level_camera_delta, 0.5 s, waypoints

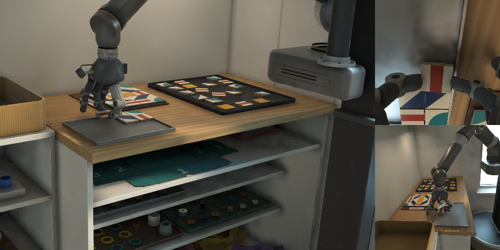R -225 472 1576, -2 100 3, -61 -4 79, 41, tips 0 -35 159, 30 94 176, 0 30 160, -30 95 176. Base. Camera 498, 1 30 95, 100 -4 0

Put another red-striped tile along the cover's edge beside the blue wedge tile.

R498511503500500500485t500507497i500500500m500489496r500501499
